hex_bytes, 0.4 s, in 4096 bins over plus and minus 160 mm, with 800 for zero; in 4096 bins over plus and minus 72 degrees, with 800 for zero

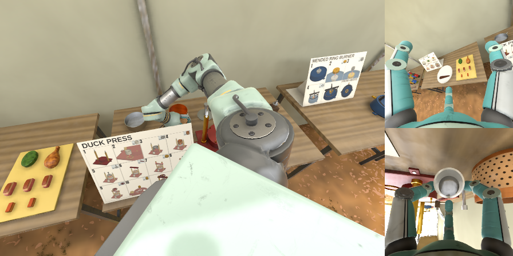R -38 650 521, 56 77 30, -7 -32 95, 50, tips 0 -36 147, 32 18 147, -22 13 145. L -456 83 -69, -47 29 83, 88 11 46, 142, tips 0 82 147, 71 -41 147, -71 -41 147. Base. Head -59 52. Camera 725, 0 79 61, 100 0 0

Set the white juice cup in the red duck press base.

7018775CF8D9979816C1B80081D7FD7E67EB7FD82C7F27FC80580C801800800800000800800800800800800800800800800800800800800
